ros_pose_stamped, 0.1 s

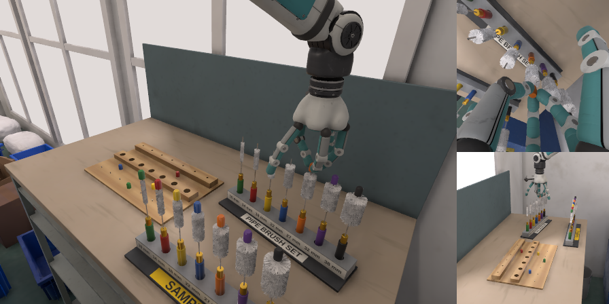R 725 -160 230, 0 -3 -100, -4 -100 3, 7, tips 0 -10 145, 90 -30 145, 7 9 146, -7 10 146, -91 -30 145. Base. Camera 288 -454 517, 52 71 -47, 81 -58 2
pose: {position: {x: 0.7247, y: -0.1604, z: 0.2296}, orientation: {x: 1.000, y: -0.022, z: 0.003, w: 0.016}}
gripper: {position: 0.0067}
thumb: {thumb_x: 0.0000, thumb_y: -0.0102, thumb_z: 0.1449}
index: {index_x: 0.0902, index_y: -0.0295, index_z: 0.1445}
middle: {middle_x: 0.0069, middle_y: 0.0094, middle_z: 0.1460}
ring: {ring_x: -0.0065, ring_y: 0.0102, ring_z: 0.1457}
little: {little_x: -0.0905, little_y: -0.0295, little_z: 0.1447}
base: {forward: 0.0000, left: 0.0000, turn_left: 0.000}

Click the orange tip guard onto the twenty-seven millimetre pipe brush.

pose: {position: {x: 0.7242, y: -0.1598, z: 0.2182}, orientation: {x: 1.000, y: -0.022, z: 0.003, w: 0.016}}
gripper: {position: 0.0068}
thumb: {thumb_x: 0.0000, thumb_y: 0.0122, thumb_z: 0.1283}
index: {index_x: 0.0894, index_y: -0.0291, index_z: 0.1449}
middle: {middle_x: -0.0067, middle_y: -0.0102, middle_z: 0.1303}
ring: {ring_x: 0.0060, ring_y: -0.0070, ring_z: 0.1317}
little: {little_x: -0.0891, little_y: -0.0288, little_z: 0.1452}
